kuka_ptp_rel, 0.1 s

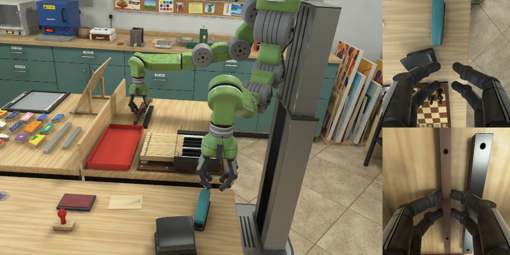R joints -1 18 46 23 147 105 -33, 606 -184 27, 0 0 -100, -100 -1 0, 8, tips 18 -11 146, 18 13 146, -18 13 146, -18 -12 146. L joints 65 -10 75 51 67 -156 -3, 264 585 172, 0 0 -100, -100 10 0, 18, tips 19 17 147, 18 -17 146, -18 -17 146, -18 17 146. Torso joints 764. Base. Camera 345 1278 677, -1 -90 -45, -100 -2 6

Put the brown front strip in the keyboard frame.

R: PTP_REL {A1 -0.33, A2 -1.51, A3 1.82, A4 0.56, A5 -0.58, A6 1.20, A7 -0.24}
R: GRIP(0.0)
